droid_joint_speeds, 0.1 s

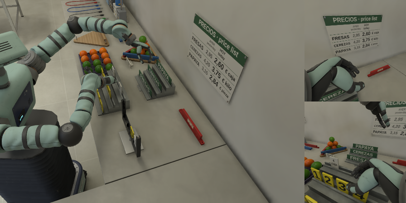R joints 100 21 -68 91 -136 58 -101, 471 230 130, -23 62 -75, 93 35 0, 24, tips 13 21 104, 18 58 105, 4 58 105. L joints 117 75 -88 81 -95 55 -125, 679 234 274, 23 -60 -77, -93 -36 0, 24, tips 13 -21 104, 18 -58 106, 3 -57 105. Torso joints 186. Base. Camera 673 -721 922, 4 71 -70, 100 -1 5

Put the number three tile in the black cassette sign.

[-0.01, -0.07, -0.02, -0.06, -0.05, -0.02, 0.03, 0.72, 0.000, 0.019, 0.001, 0.000, -0.036, 0.000, 0.000, -0.019, 0.008, 0.00, 0.00, 0.00, 0.00, 0.00, 0.00, 0.00, 0.70, 0.000, 0.000, 0.000, 0.000, 0.000, 0.000, 0.000, 0.000, 0.000, 0.000, 0.000, 0.000, 0.00]
